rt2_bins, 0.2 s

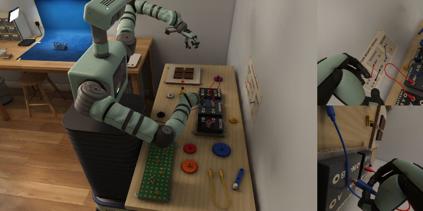R 503 138 105, 74 27 -61, -34 94 1, 2, tips 16 28 90, 16 47 92, 5 38 52. L 417 334 322, 25 -14 -96, -83 47 -29, 14, tips 14 -21 91, 14 -59 92, 5 -36 63. Base. Camera 460 -849 907, -17 75 -64, 98 17 -6

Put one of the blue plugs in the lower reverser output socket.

0 133 127 116 128 128 128 255 128 128 128 128 128 128 128 128 128 128 128 128 128 128 128 210 128 128 128 128 128 128 128 128 128 128 128 128
